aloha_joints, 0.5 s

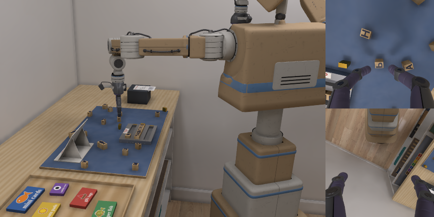R joints 149 -12 -119 77 -59 64 93, 346 -12 351, 0 0 -100, 0 100 0, 126, tips 0 -74 146, 0 74 147. L joints 86 70 -93 72 -82 1 -96, 348 570 55, 0 -1 -100, 99 -13 0, 34, tips 0 26 146, 0 -25 146. Torso joints 493. Base. Camera -1132 834 629, 89 -29 -35, -30 -95 2
[1.495, 1.228, -1.623, 1.253, -1.424, 0.019, -1.669, 0.27, 0.000, 0.026, 0.146, 0.000, -0.025, 0.146, 2.609, -0.218, -2.078, 1.346, -1.035, 1.122, 1.617, 1.00, 0.000, -0.074, 0.146, 0.000, 0.074, 0.147, 0.493, 0.000, 0.000, 0.000]

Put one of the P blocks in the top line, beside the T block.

[1.491, 1.231, -1.710, 1.279, -1.325, 0.027, -1.641, 0.16, 0.000, 0.016, 0.146, 0.000, -0.019, 0.146, 2.610, -0.219, -2.079, 1.344, -1.035, 1.125, 1.615, 1.00, 0.000, -0.074, 0.146, 0.000, 0.074, 0.147, 0.493, 0.000, 0.000, 0.000]
